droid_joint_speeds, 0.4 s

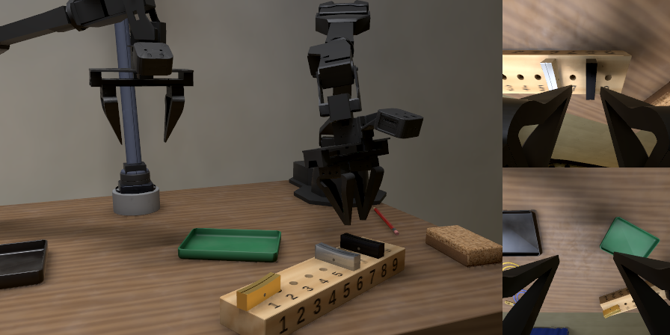R joints 62 37 40 3 105 60, 289 -14 197, -6 -1 -100, -4 100 -1, 66. L joints 32 19 91 -11 63 57, 471 257 92, 19 7 -98, -36 93 0, 34. Camera 1049 -109 292, -92 33 -19, 34 94 -1

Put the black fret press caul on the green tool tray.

[0.00, 0.00, 0.00, 0.00, 0.00, 0.00, 0.00, -0.03, 0.02, 0.06, 0.00, -0.08, 0.02, 0.48]
